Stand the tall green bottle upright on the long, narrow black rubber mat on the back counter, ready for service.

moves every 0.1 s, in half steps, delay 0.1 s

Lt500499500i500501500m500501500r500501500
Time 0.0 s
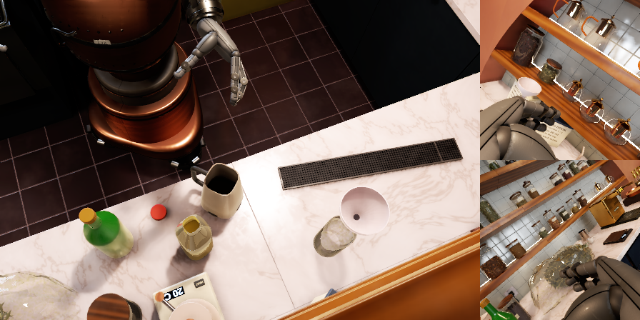C567 R369691386579507439439504421080t513490603i518589604m503590605r489590602e324618432 L489648346463521410408483534081t513510603i518411604m503411605r489410602e483579447

L493504495501502498500t500489501i500512501m500512500r500512500
L482512486505506493500i500514501r500512500
L467522474509512488500t500491501i500511500m500512500r500512500
L456530463513518484500t500495500m500505500r500505500
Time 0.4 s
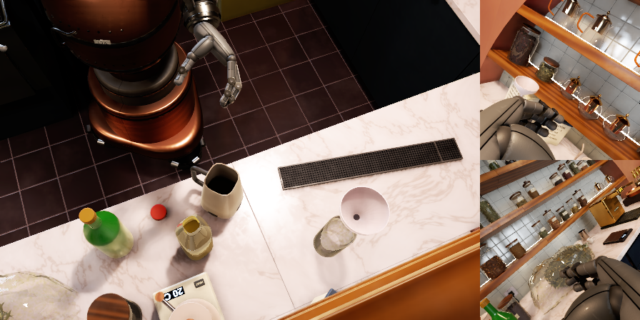C567 R369691386579507439439504421080t513490603i518589604m503590605r489590602e324619432 L485651343460526412409486538064t513500605i518425605m503422605r489422602e484581444

L452532459514520480500t500498500i500501500m500501500r500504500
L453532462515522478500t500489500i500505500m500502500
L456530465516522476500t500499500i500501500m500501500r500501500
L459528467516522476500t500492500i500505500m500503500
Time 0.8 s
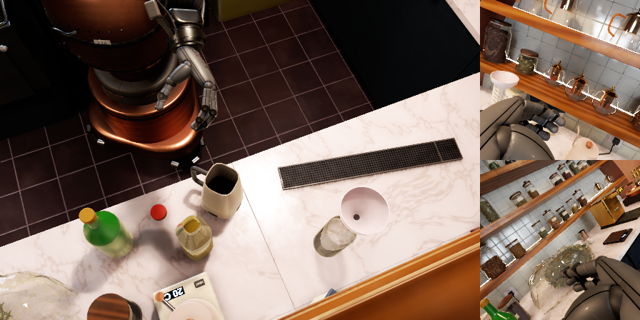C567 R369691386579507439439504421080t513490603i518589604m503590605r489590602e324619432 L475659335452543423414496551054t513493605i518428605m503425605r490426602e485584435

L459526467515522478500t500502500i500498500m500501500
L461524467515522478500
L461524467515522478500
L461524467515522478500
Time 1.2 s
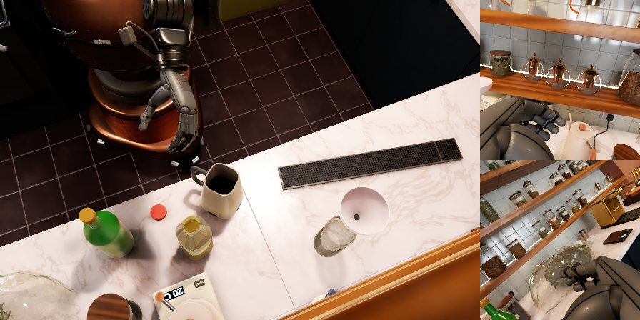C567 R369691386579507439439504421080t513490603i518589604m503590605r489590602e324619432 L466665329449559438424503565055t513494605i518427605m503426605r490426602e484587428

L461524467516522476500
L461524467516522476500
L459526467515522478500
L458528466515522478500
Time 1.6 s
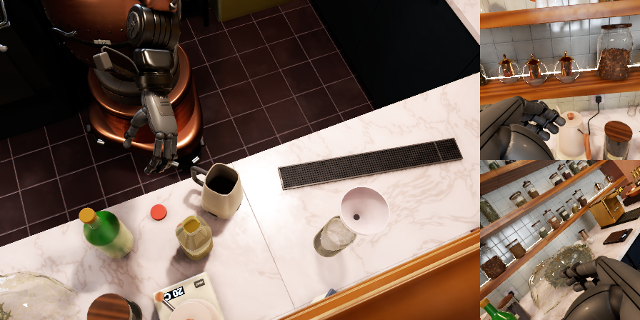C567 R369691386579507439439504421080t513490603i518589604m503590605r489590602e324619432 L457671322452574454437507577056t513495605i518427605m503426605r490426602e479590420

L456528465518522477500
L454530464518522477500
L451532461515522478500
L448534458513522477500
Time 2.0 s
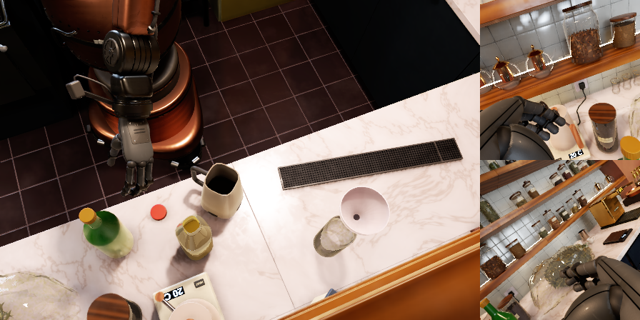C567 R369691386579507439439504421080t513490603i518589604m503590605r489590602e324619432 L447678315459587471452506587056t513495605i518427605m503426605r490426602e465594410

L452530464512518481500
L462522472510512487500
L479512483505506493500
hold
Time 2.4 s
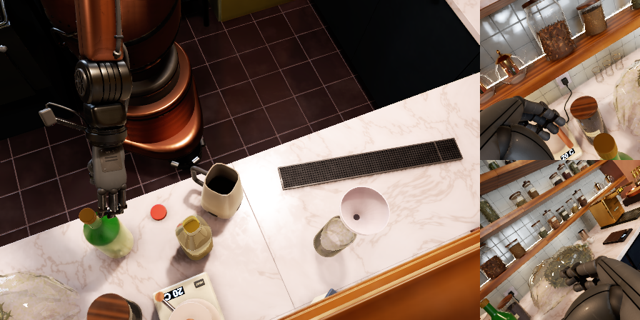C567 R369691386579507439439504421080t513490603i518589604m503590605r489590602e324619432 L439684309466592481462505592056t513495605i518427605m503426605r490426602e449599404

L502500501
L502500501500500500500
hold
Li500501500m500501500r500501500
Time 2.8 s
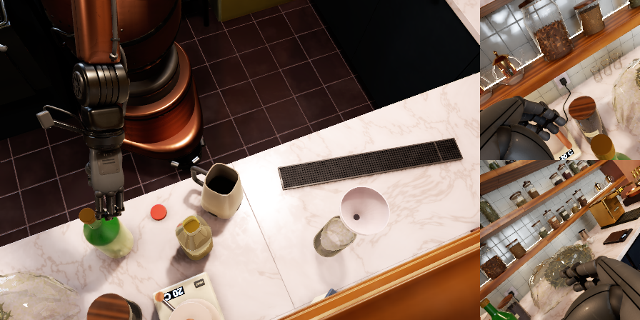C567 R369691386579507439439504421080t513490603i518589604m503590605r489590602e324619432 L439684309466592481462505592056t513495605i518427605m503426605r490426602e449599404

L498508499t500496500i500505500m500505500r500505500
L496522494
L490540487i500505500m500505500r500505500
L483556483t500497500i500505500m500505500r500505500
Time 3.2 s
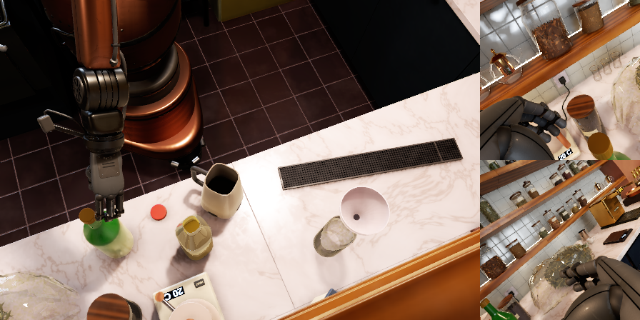C567 R369691386579507439439504421080t513490603i518589604m503590605r489590602e324619432 L438689307466592482462505592047t513491605i518431605m503431605r490430602e449602401

L479566483t500496500i500505500m500505500r500505500
L476568484i500505500m500505500r500505500
L479558487t500496500i500505500m500505500r500505500
L484544492t500496500i500505500m500505500r500505500
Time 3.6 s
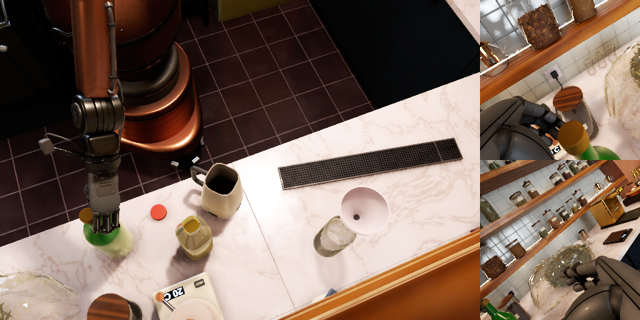C567 R369691386579507439439504421080t513490603i518589604m503590605r489590602e324619432 L433703304466592482462504592037t513487605i518438605m504437605r490437602e448612394

L491526496t500496500i500505500m500505500r500505500
L496508499t500495500i500505500m500505500r500505500
Lt500495500i500505500m500505500r500505500
Lt500495500i500505500m500505500r500505500
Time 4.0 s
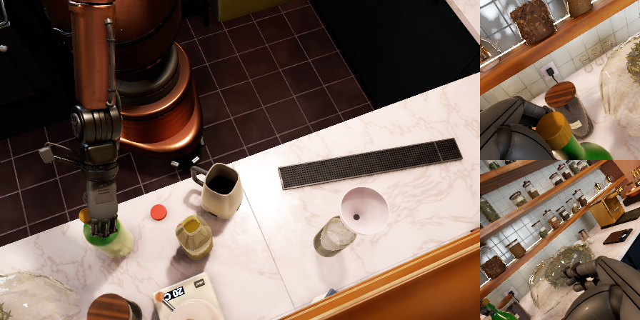C567 R369691386579507439439504421080t513490603i518589604m503590605r489590602e324618432 L432706303466592481462505592026t513483605i518444605m504444605r490443602e448615393

Lt500499500i500505500m500505500r500505500
Li500505500m500505500r500505500
Li500505500m500506500r500505500
Li500505500m500506500r500505500
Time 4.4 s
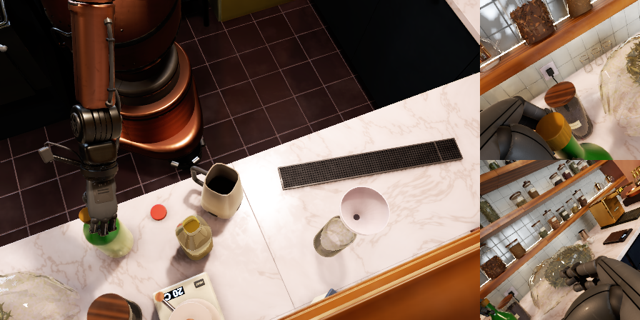C567 R369691386579507439439504421080t513490603i518589604m503590605r489590602e324619432 L432706303466592481462505592021t513483605i518450605m504450606r490449602e448615393

Li500505500m500504500r500505500
Li500506500m500500499r500505500
Lt500490498i500503498m500503498r500506500
Lt501483496i499506497m500505498
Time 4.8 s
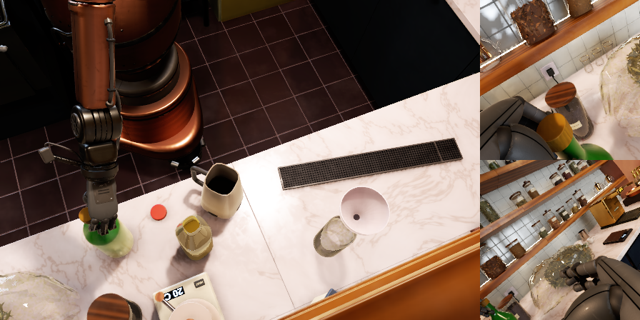C567 R369691386579507439439504421080t513490603i518589604m503590605r489590602e324619432 L432706303466592481462505592019t513483605i518453606m503451606r490455603e448615393

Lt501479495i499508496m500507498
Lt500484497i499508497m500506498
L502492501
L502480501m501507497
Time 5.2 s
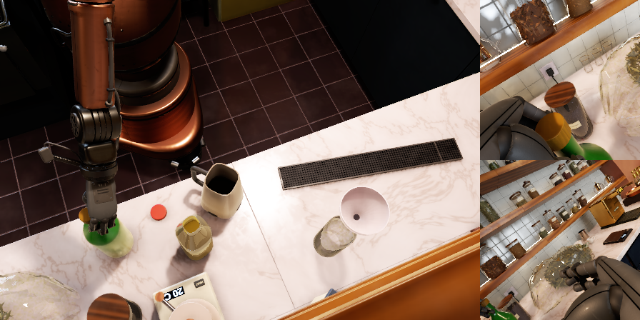C567 R369691386579507439439504421080t513490603i518589604m503590605r489590602e324619432 L432706303466592482462504592016t513480605i517452605m503451606r490458602e448615393

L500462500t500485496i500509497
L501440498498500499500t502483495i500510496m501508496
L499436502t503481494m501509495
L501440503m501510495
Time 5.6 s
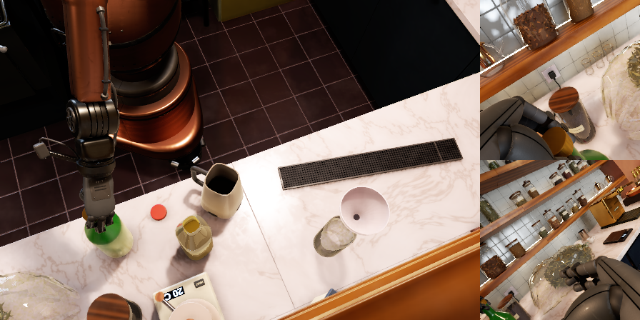C567 R369691385579507439439504421080t513490603i518589604m503590605r489590602e325618432 L432698303467592481462505592013t512478604i517456604m503450606r490458602e445610396

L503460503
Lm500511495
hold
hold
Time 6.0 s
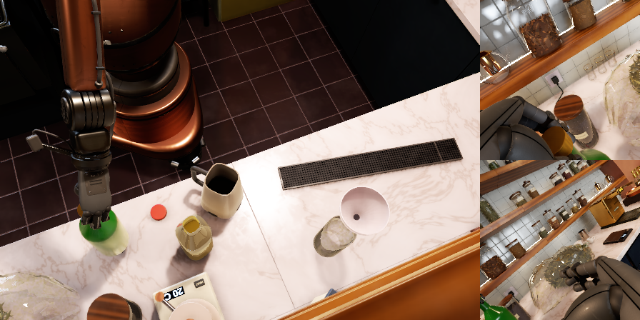C567 R369691385579507439439504421080t513490603i518589604m503590605r489590602e324619432 L432694303467592481462505592013t512478604i518455604m503450606r490458602e443608398

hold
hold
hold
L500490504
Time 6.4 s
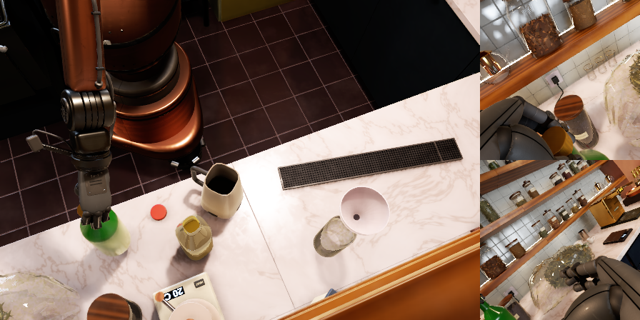C567 R369691385579507439439504421080t513490603i518589604m503590605r489590602e324618432 L432694303467592481462505592013t512478604i518455604m503450606r490458602e443608398

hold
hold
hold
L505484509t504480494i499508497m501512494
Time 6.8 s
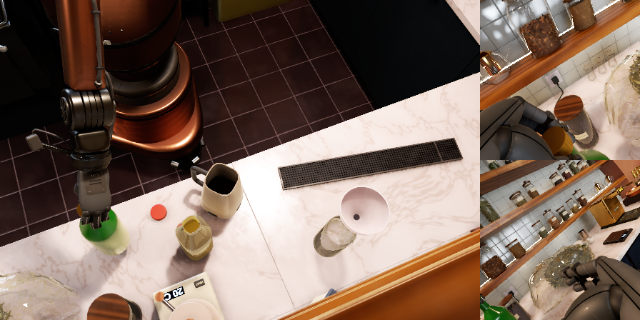C567 R369691385579507439439504421080t513490603i518589604m503590605r489590602e324618432 L432693303467592481462505592013t512478604i518455604m503450606r490458602e443608398

L510474513500498500500t504477492i499509496m501513493
L516464519t505474491i499512496m501515493r500502500
L521458523500496500500i500512495
L528448528500494500500m501515492
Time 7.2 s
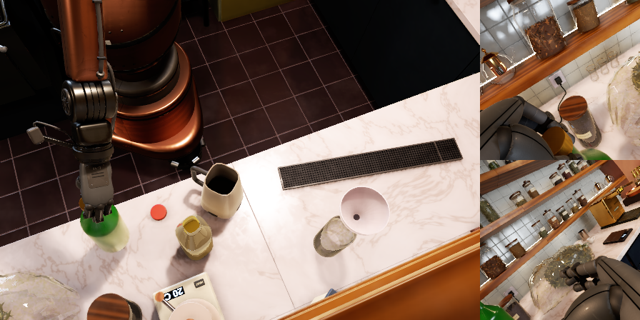C567 R369691385579507439439504421080t513490603i518589604m503590605r489590602e324619432 L435688306467592481460505592012t513478604i517456605m504451607r490459602e444603401

L532440534500492500500
L538432539500490500500
L544426541502490501500
L551420546502488501500
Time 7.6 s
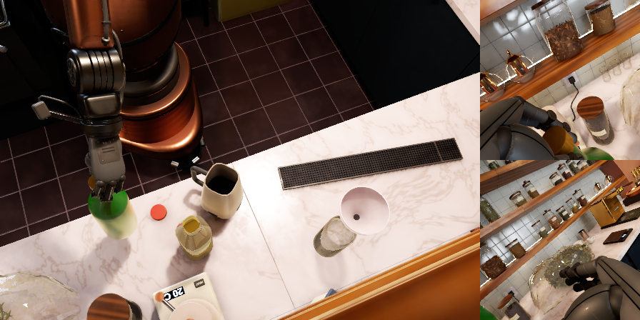C567 R369691385579507439439504421080t513490603i518589604m503590605r489590602e324619432 L443675313468592479454505589012t513478605i520457604m507451607r490460602e444593411

L556418548500486500500t503473490i497510496m497516491
L560418550500484500500
L563420548500484500500
L568424546500484500500
